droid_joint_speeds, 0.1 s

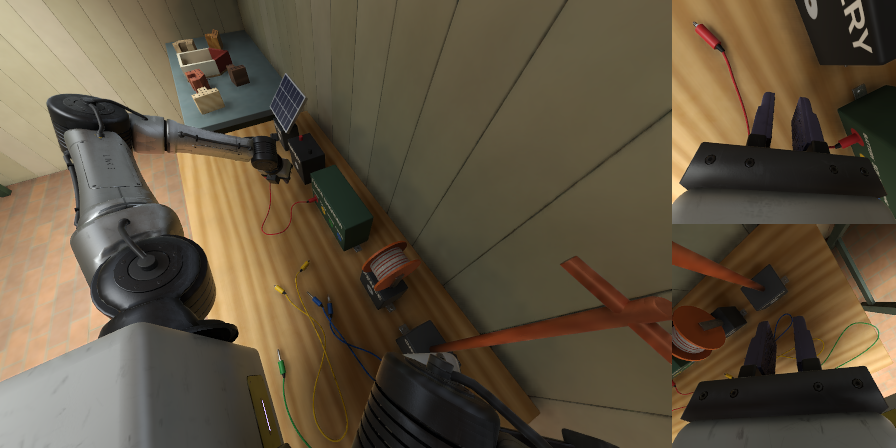R joints 121 10 -94 138 98 -94 150, 296 -30 337, 43 -21 -88, -44 -90 0, 23. L joints 73 107 -104 111 58 -50 72, 283 661 96, 24 31 -92, 79 -61 0, 23. Torso joints 504. Base. Head 63 57. Camera 192 62 680, 25 48 -84, 89 -45 0

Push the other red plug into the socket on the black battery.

[0.00, 0.00, 0.00, 0.00, 0.00, 0.00, 0.00, 0.76, 0.01, -0.07, -0.03, -0.23, 0.04, -0.15, 0.56, 0.76, 0.000, 0.000, 0.000, 0.00, 0.00, 0.00]
